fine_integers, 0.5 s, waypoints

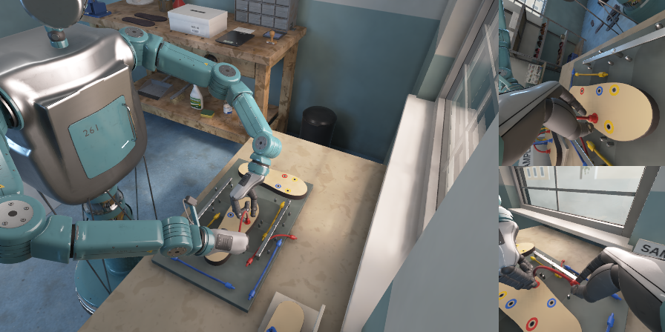R 603 -48 114, -15 57 -81, 97 25 0, 0, tips 16 36 124, 16 58 127, 7 45 63. L 571 76 68, 35 -18 -92, 51 86 2, 9, tips 15 -30 125, 15 -64 125, 7 -44 75. Base. Camera 841 -498 817, -32 68 -65, 89 45 3
60268,-4830,11397,-15854,-20566,-5186,49,1648,3596,12441,1647,5828,12655,682,4462,6292,57118,7580,6846,7283,26440,-1207,915,1496,-2964,12468,1505,-6405,12541,659,-4354,7458,0,0,0

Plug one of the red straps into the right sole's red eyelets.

59402,-5098,11077,-16815,-20351,-5074,0,1765,4478,12162,1713,4902,12378,676,4464,6369,55822,8226,10353,6218,26938,-926,941,1500,-2944,12483,1528,-6408,12552,655,-4351,7473,-5,-11,0
